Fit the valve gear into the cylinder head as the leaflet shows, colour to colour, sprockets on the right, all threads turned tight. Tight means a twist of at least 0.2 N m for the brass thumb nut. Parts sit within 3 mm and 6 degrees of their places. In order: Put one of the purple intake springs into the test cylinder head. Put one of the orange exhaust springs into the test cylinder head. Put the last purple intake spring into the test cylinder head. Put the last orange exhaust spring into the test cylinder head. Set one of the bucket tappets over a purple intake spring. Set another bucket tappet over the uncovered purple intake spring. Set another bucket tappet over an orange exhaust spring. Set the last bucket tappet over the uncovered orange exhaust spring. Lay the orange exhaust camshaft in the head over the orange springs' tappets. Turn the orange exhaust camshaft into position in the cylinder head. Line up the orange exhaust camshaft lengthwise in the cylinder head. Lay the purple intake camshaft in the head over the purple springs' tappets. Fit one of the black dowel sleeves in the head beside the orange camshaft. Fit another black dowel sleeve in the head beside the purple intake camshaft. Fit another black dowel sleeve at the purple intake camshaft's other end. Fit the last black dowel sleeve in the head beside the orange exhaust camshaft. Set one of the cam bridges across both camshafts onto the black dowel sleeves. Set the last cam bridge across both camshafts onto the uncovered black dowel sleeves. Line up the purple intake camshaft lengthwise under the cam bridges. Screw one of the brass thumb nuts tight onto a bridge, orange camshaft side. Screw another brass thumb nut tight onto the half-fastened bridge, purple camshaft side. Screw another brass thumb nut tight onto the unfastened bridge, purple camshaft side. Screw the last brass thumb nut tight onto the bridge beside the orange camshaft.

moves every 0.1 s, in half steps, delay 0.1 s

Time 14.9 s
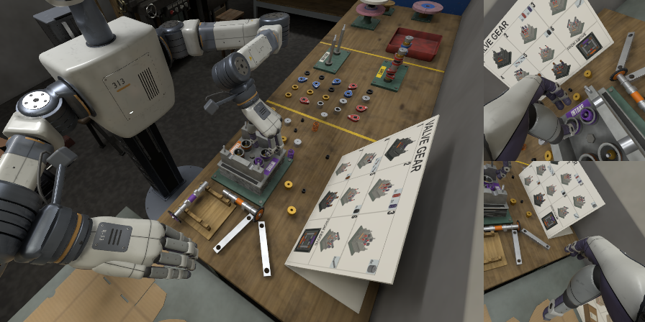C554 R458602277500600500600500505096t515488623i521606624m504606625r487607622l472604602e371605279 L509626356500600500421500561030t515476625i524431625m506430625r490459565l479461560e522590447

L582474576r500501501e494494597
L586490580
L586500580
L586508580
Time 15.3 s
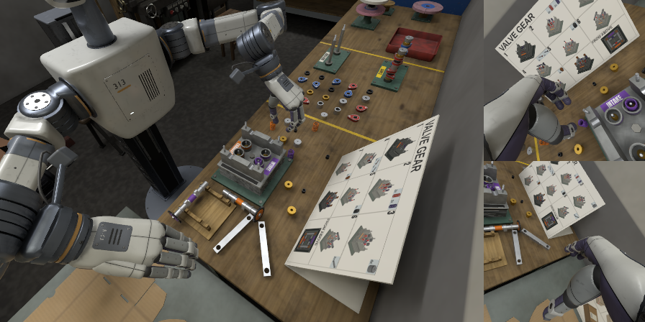C554 R458602277500600500600500505096t515488623i521606624m504606625r487607622l472604602e371606279 L525619371500600500421500561031t515476625i524430625m506430625r490460566l479461560e521589466

L582522578
L578540573
L574556569e475522568
L569570564e473518560
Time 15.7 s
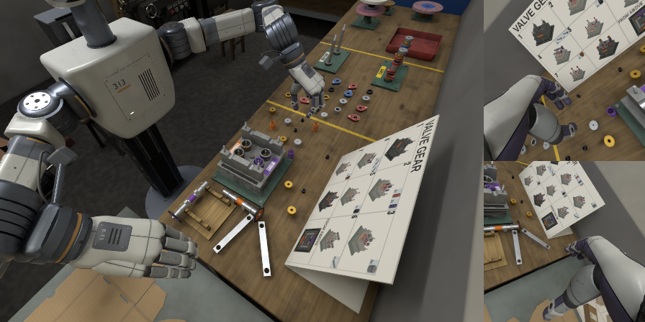C554 R458602277500600500600500505096t515488623i521606624m504606625r487607622l472604602e371605279 L542623387500600500421500561031t515476625i524430625m506430625r490460566l479461560e517593483

L563578561
L561580557
L552574548
L535566534
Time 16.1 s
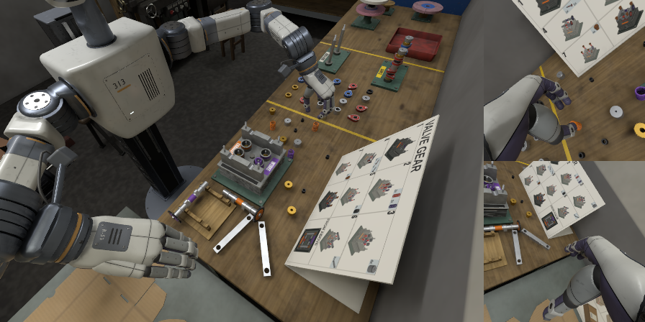C554 R458602277500600500600500505096t515488623i521606624m504606625r487607622l472604602e371605279 L556638399500600500421500561031t515476625i524430625m506430625r490460566l479461560e512598494

L518548518
hold
L502504499
hold
